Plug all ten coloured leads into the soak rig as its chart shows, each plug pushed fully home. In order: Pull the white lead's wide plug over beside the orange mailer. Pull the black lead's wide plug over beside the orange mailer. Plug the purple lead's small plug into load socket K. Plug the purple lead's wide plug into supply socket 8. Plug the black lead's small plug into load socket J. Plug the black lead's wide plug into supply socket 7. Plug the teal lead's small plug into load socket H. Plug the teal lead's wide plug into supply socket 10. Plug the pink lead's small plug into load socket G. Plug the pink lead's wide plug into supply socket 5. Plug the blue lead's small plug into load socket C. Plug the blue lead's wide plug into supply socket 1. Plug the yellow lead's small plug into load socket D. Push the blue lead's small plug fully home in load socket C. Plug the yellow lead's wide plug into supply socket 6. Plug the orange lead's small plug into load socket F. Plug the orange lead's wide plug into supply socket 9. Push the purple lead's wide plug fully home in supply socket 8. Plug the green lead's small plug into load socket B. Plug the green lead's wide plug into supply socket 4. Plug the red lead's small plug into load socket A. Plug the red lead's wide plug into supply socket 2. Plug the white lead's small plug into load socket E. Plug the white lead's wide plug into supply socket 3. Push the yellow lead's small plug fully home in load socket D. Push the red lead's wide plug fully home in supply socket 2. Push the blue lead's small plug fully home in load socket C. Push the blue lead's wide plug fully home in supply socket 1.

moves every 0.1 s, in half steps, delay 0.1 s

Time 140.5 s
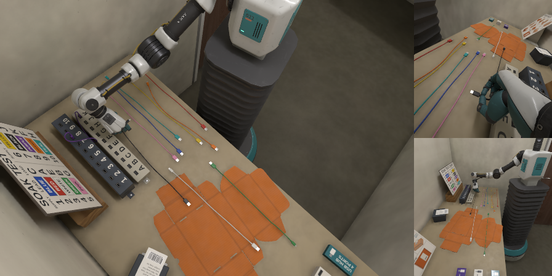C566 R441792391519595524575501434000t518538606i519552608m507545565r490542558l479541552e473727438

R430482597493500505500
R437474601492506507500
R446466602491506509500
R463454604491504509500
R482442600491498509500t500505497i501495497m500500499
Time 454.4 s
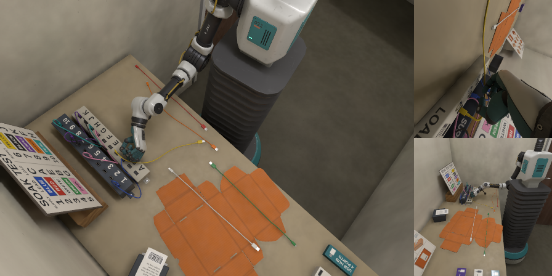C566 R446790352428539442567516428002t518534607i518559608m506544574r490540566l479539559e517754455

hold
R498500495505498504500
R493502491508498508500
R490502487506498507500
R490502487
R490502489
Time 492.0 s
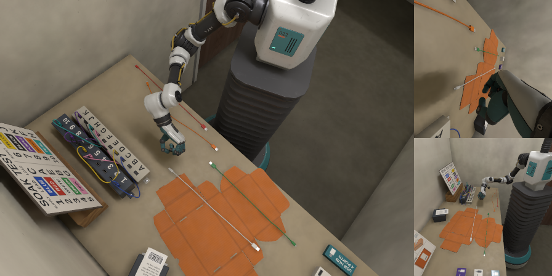C566 R492779352477568430597513481003t517534607i518560608m506544574r490540566l479539560e502743463

hold
hold
hold
hold
hold
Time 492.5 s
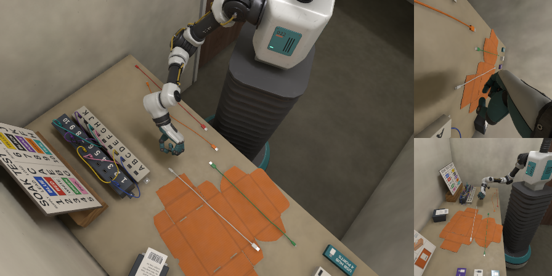C566 R492779352478568430597513481003t517534607i518560608m506544574r490540566l479539560e503743463

hold
R494514521509496502500
R490530543518494503500
R483544568526490505500
R479548580528490506500
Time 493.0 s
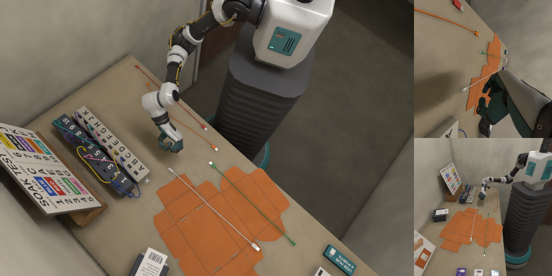C566 R490783358478572434598515485003t517534607i518560608m506544574r490540566l479539560e501742465

R474548591532488504500
R473546595534488505500
R470538598535488504500
R472534599535488504500
R470526603534486501500
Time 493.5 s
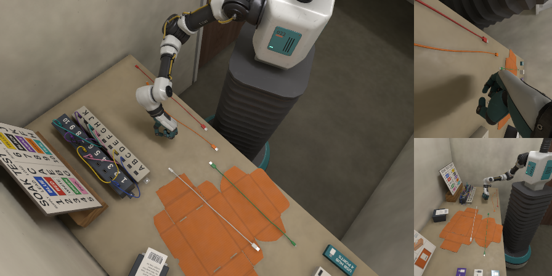C566 R484794380481586453598521499003t517534607i518560608m506544574r490540566l479539560e495734473

R470520603534486501500
R468512604534488501500
R467506606536488502500
R467500606537488501500
R467494606537486501500
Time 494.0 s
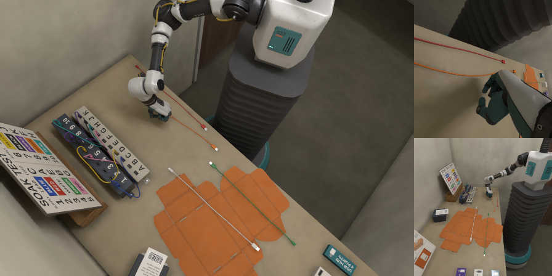C566 R476799405483596476597521515003t517534607i518560608m506544574r490540566l479539560e486722480

R467488603537488498500
R464484603538488499500
R462480602540488498500
R462476602540486498500
R465472599538486496500
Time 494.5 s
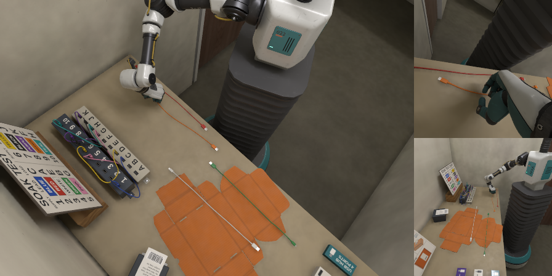C566 R468797431486599504595513530003t517534607i518560608m506544574r490540566l479539560e479709482

R463472595538488496500
R464486583534490498500
R468506569527492498500
R484532541516496499500
R501546516508498499500
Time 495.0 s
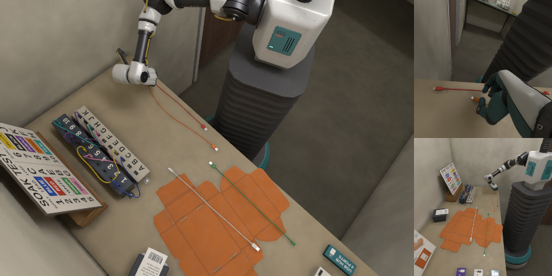C566 R459794452487595527592501540003t517534607i518560608m506544574r490540566l479539560e477706483

R508536499
hold
hold
R502498497
hold
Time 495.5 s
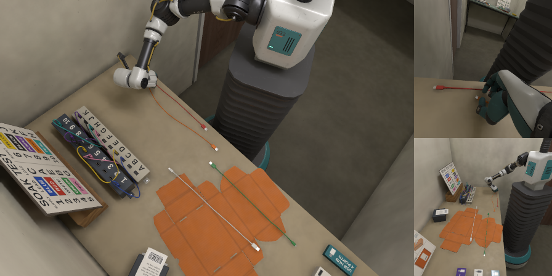C566 R460800453487595530591500540003t517534607i518560608m506544574r490540566l479539560e484718482

hold
hold
R508496486502504501500
R512496474502506501500
R512496474
R505496486500502500500
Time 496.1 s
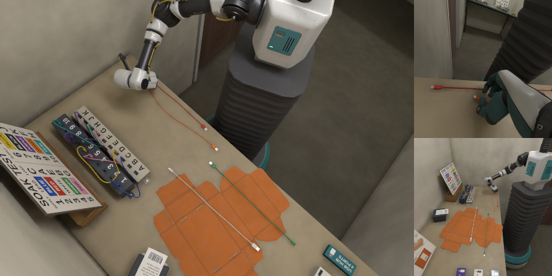C566 R461800451487594530592500539003t517534607i518560608m506544574r490540566l479539560e485720481

R502496497
hold
hold
hold
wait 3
R501504498
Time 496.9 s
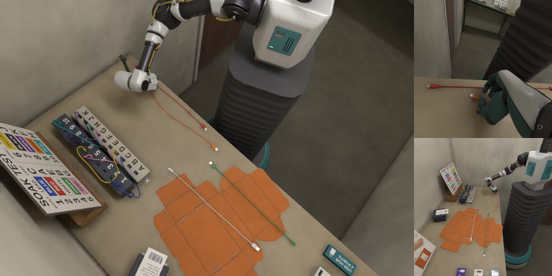C566 R461800449488595530593500538003t517534607i518560608m506544574r490540566l479539560e485721480

R504512498
R505518496
R505520496500498500500
R502518497
R504518498
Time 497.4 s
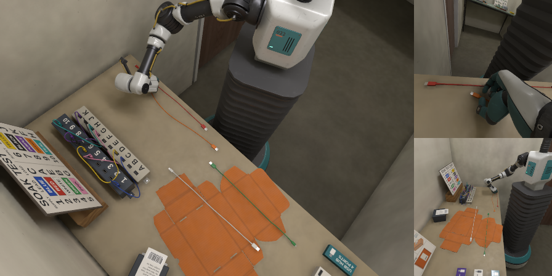C566 R462804449488595530592500538003t517534607i518560608m506544574r490540566l479539560e488725479

R503514500
R503512500
R501508498
R503506500
R503504500
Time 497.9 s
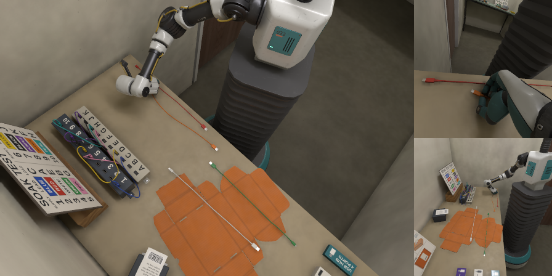C566 R462807449487594530592500539003t518534606i518560608m506544574r490540566l479539560e491729477

R503504500
Rt499504501i500496501
hold
Ri500496501
Ri501496500
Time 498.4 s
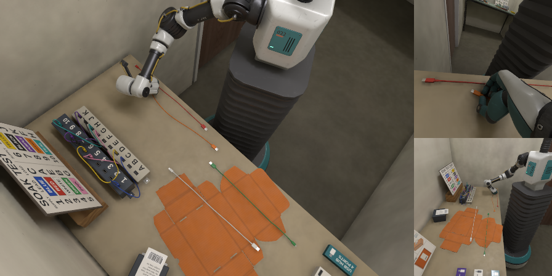C566 R462807449487594530592500539000t518537606i519557608m506544574r490540566l479539560e491729477

Rt500501500i501495500
hold
Rt500498500i499500500
Rt500502499i500497499m500500499r500500498l500501499
Rm500500497r500500497l501500497
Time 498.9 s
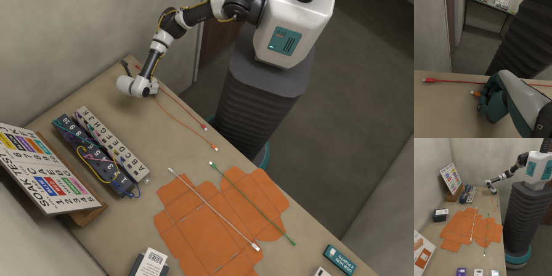C566 R462808449487594530592500539000t518538605i519553607m506544574r490540566l479539560e491729477

R501496498
R501488498t500504499i500497499m500500497r500500497l501500497
R501480498i501496498m500500497r500500497
R501472498m500500497l500500498
R503464500t500502499i500498499m500500497r500500497l500500498
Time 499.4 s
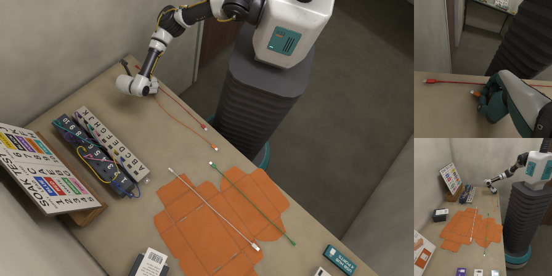C566 R462806449487595530592500539000t518538606i519552607m507544570r490540561l479539556e490728477

R501456498i500498499m500500497r500501498l500501498
R501448498
R501444498r499502499
R501450498
R503462500t500503499i500497499
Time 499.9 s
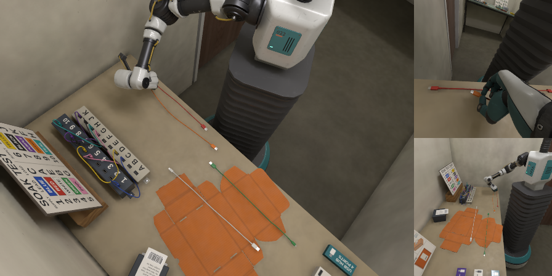C566 R462796449487594530592501539000t518538606i519552607m507544566r490541559l479540553e483717481

R501478498t500502499i500498499
R503488500
Rt500503499
Rm500500501r500500501
hold
hold
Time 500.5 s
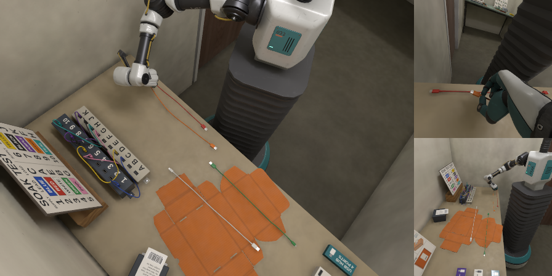C566 R462792449487595530592500539000t518538606i519553608m507544567r490542559l479540553e478709482

R481494478495506504500
R461490455487510507500
R441484432480516510500
R434478425476518512500i500497499
R428472423475520513500
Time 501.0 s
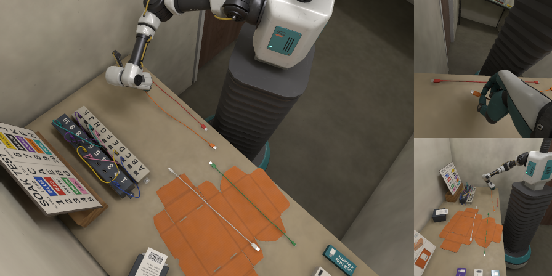C566 R454791440485596523595507531000t518538606i519553608m507544567r490542560l479540553e478710479

R425466420472520514500i501496498m500500499r500500499
R425462423470520513500
R425458423470520513500t501504498
R426452426470520513500t500503498
R428450430470520513500
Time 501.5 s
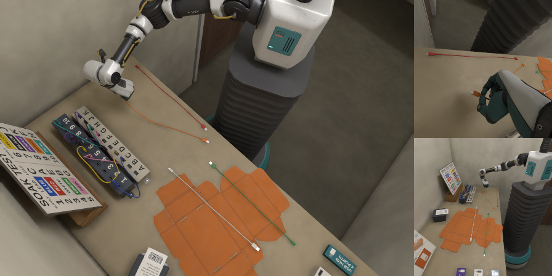C566 R436783422478598504597521512000t518538606i519552608m507544566r490542559l479540553e475710470

R427444431469520511500t500504498l500501500
R427440434467522510500t500505498i500496498m500501499r500501499l500501499
R429434438467522510500i501495497m500501498r500501498
R431432442467522510500t501506497i501494497l500501498
R438434450470520507500t501507497m500500498r500501498
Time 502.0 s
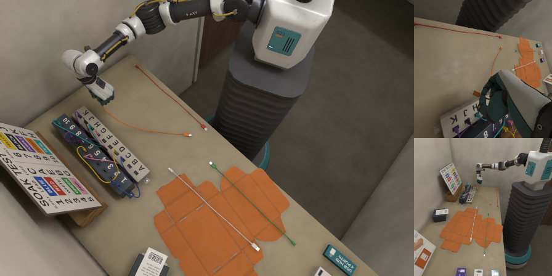C566 R418770406470594484595529489000t518538606i519552608m507545565r490542558l478541552e472708461

R444436455471520505500t501506497
R453442462475516506500i501494496
R462450471478514506500t500505498i501495497
R479468484t500503498i501497498m500500501r500499501l501499501
R494484495493504502500m500500502r500499502l501499502
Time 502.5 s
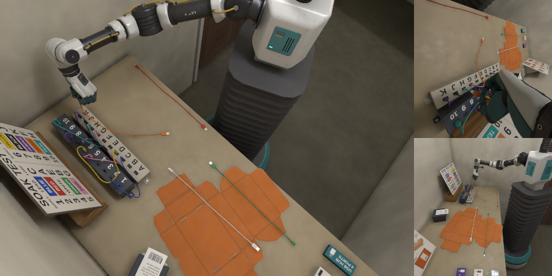C566 R405757396463588470591528470000t518538607i519552608m507545563r490543556l478542551e469704454

hold
R504496501m500500502
hold
hold
R507498498
R509496494 B500499498
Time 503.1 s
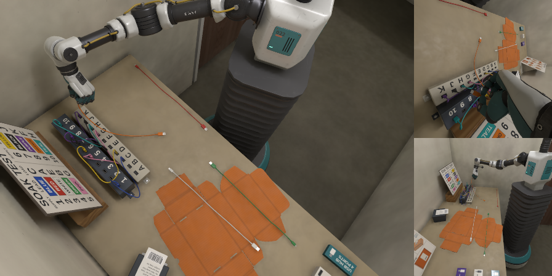C566 R405756395462587469591529469000t518538606i520552608m507545566r490542558l479541553e469703453

R513496487500498500500 B500498495
R516496479500496500500 B501496492
R520498470500496500500 B501495490
R525496463500494500500 B501494488
R530496455500494500500 B501494486
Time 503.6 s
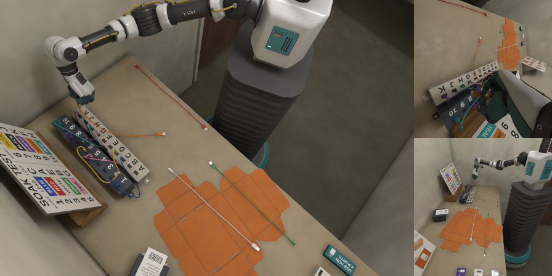C566 R404757395462587469591528469000t518538606i520552608m507545566r490542558l479541553e469705454

R533494450500492500500 B501492483
R537496443500492500500 B501491481
R538496441500490500500 B501491480
R541498438500490500500 B502491479
R544496431500490500500 B502489477
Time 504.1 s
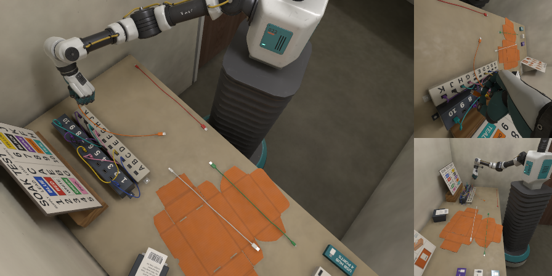C566 R405757395462587469591528469000t518538606i520552608m507545566r490542558l479541553e468710455

R547496428500490500500 B502488476
R546496427500490500500 B501489475
R546496427500488500500 B501489475
R549494424499488502500 B502488475
R549494424499488502500 B502488475
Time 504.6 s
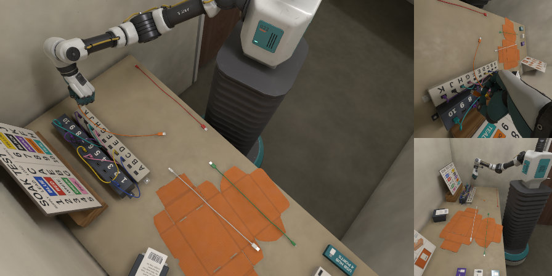C566 R405756395462587469591528469000t518538606i520552608m507545566r490542558l479541553e467715455

R545498429500490500500 B502489476
R546498429500490500500 B502489476
R544496432500490500500 B502490477
R541496437500490500500 B501490479
R539494443500490500500 B501491480
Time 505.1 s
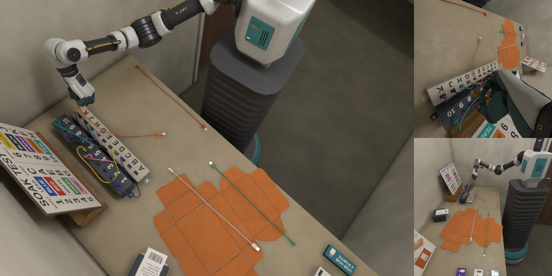C566 R405757394462587469591528469000t518538606i520552608m507545566r490542558l479541553e467720453

R536496448500492500500 B501491482
R531496452500492500500 B501492483
R527496457500494500500 B501493486
R524496464500494500500 B501495488
R521496469 B501496491
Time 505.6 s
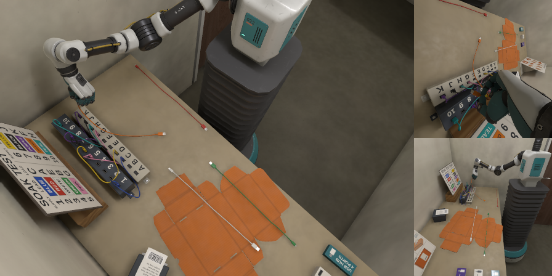C566 R405757394463587469591528470000t518538606i520552608m507545566r490542558l479541553e467721451

R518494479 B501497493
R513496487499498502500 B500498496
hold
hold
hold
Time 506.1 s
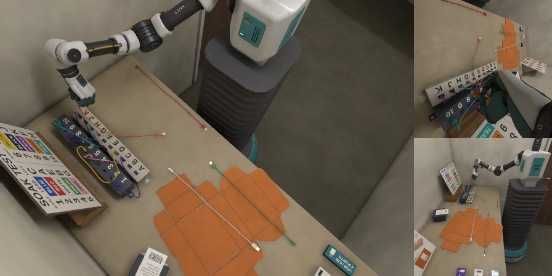C566 R406757393462587469591529470000t518538606i520552608m507545566r490542558l479541553e467722451

hold
R510520482492504506500
R520544464482508511500
R533564450472510516500
R541562446467512517500t500504498i500496497r500500501l500500501
